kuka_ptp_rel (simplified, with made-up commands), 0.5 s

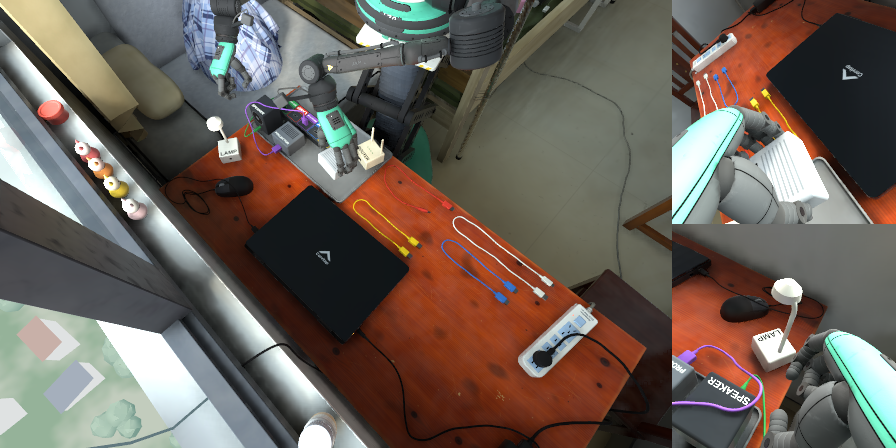R joints -5 56 21 126 64 -70 34, 461 -314 126, 4 37 -93, 99 -12 0, 19, tips 17 23 106, 17 71 108, 6 44 75, -10 41 66, -21 39 59. L joints 119 13 -114 91 82 -96 143, 538 50 146, 9 -6 -99, -40 -92 2, 69, tips 16 -10 125, 21 -94 125, 4 -95 125, -13 -94 122, -28 -89 109. Torso joints 212. Base. Camera 961 343 878, -34 -23 -91, -51 86 -3

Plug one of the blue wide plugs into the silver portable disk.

R: PTP_REL {A1 6.77, A2 2.81, A3 -8.97, A4 1.89, A5 2.75, A6 0.96, A7 -0.94}
R: GRIP(19.7)
L: PTP_REL {A1 2.63, A2 10.35, A3 -2.07, A4 15.96, A5 -14.87, A6 13.32, A7 -1.31}
L: GRIP(54.5)
L: SET_thumb({thumb_x -1.3, thumb_y 0.1, thumb_z 0.0})
L: SET_ring({ring_x 0.9, ring_y 0.8, ring_z -0.5})
